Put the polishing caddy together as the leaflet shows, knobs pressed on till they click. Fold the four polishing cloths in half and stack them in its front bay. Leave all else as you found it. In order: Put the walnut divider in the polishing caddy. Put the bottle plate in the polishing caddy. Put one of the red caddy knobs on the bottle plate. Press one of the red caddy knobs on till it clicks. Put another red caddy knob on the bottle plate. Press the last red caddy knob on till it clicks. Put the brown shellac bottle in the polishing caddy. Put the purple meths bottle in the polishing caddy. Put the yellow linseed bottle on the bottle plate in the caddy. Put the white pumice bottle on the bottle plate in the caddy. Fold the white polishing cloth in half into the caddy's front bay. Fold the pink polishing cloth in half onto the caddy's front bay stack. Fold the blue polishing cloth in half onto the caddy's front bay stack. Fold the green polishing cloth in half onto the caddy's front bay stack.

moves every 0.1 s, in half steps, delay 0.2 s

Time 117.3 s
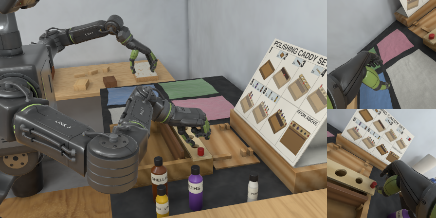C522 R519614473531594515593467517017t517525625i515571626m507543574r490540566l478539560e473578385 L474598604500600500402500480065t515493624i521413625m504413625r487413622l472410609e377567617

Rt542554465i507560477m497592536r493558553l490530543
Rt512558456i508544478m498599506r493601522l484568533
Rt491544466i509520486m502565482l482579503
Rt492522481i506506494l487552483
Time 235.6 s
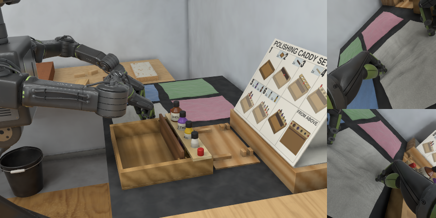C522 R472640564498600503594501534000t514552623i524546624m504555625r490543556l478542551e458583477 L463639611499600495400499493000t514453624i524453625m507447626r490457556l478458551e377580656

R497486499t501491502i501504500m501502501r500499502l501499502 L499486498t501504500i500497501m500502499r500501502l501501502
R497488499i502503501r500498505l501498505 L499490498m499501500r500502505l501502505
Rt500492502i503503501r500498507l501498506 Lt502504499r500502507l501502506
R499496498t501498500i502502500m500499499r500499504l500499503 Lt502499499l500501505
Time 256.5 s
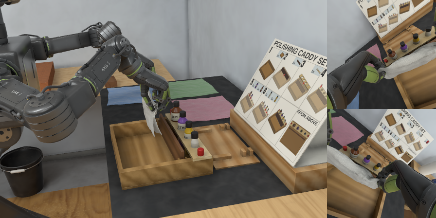C522 R489597492498600506597501525000t515539623i524553625m506555624r490543556l478541551e434567414 L479596540500600495402499479000t515459623i524446626m506445623r490457556l478458551e432562609

R518518466 L517518469
R519526483 L519526483
R519530494 L517530495
R516530502 L516530502
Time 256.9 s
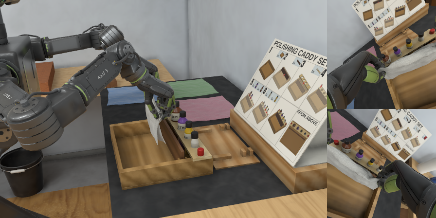C522 R493600483498600506597501525000t515539623i524553625m506555624r490543556l478541551e430569411 L482599531501600495402500478000t515459623i524446626m506445623r490457556l478458551e434563601

R512526503 L512526503
R511522504 L511522504
R508518503 L509520505
R506516504 L506516504
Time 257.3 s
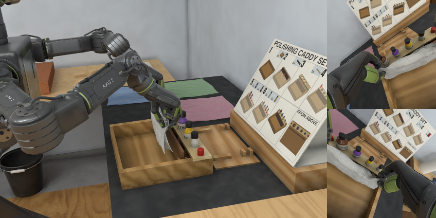C522 R497607483498600506597501525000t515539623i524553625m506555624r490543556l478541551e431571411 L486606531501600495402500478000t515459623i524446626m506445623r490457556l478458551e434566601

R506512504 L503512503
R503508503 L503508503
R501504502 L502506504
R499502503
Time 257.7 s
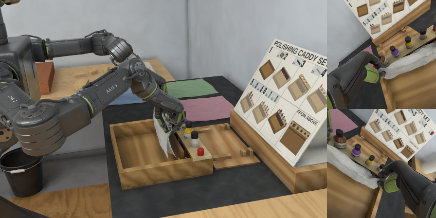C522 R499611484498600506597501525000t515539623i524553625m506555624r490543556l478541551e432573412 L488609532501600495402500478000t515459623i524446626m506445623r490457556l478458551e434568601

hold
hold
hold
hold
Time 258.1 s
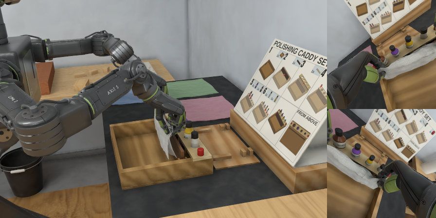C522 R499611484498600506597501525000t515539623i524553625m506555624r490543556l478541551e432573412 L488610532501600495402500478000t515459623i524446626m506445623r490457556l478458551e434568601

hold
R497494503 L498498505
R498494505
hold
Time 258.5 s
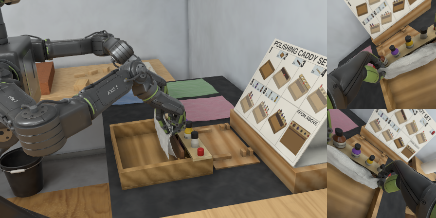C522 R499611484498600506597501525000t515539623i524553625m506555624r490543556l478541551e432573412 L488610532501600495402500478000t515459623i524446626m506445623r490457556l478458551e434568601

hold
hold
hold
R496498502
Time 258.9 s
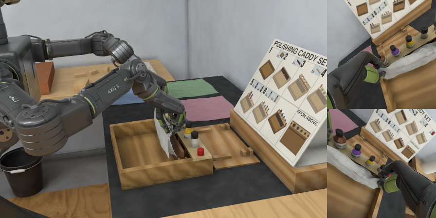C522 R499611484498600506597501525000t515539623i524553625m506555624r490543556l478541551e432573413 L488610532501600495402500478000t515459623i524446626m506445623r490457556l478458551e434568601

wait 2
R496502502 L496502502
R496506500 L496506502
R496508500 L494508502
R496508500499500498500 L494508502
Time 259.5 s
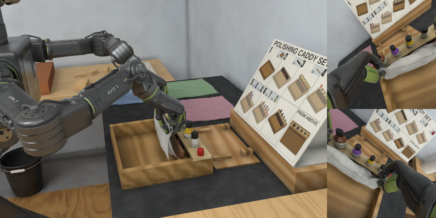C522 R499612484498600506597501525000t515539623i524553625m506555624r490543556l478541551e432573412 L488611532501600495402500478000t515459623i524446626m506445623r490457556l478458551e434569601

R496508502 L496510500
R496508502 L496510500
R494508501 L494508501
R494508501 L494508502
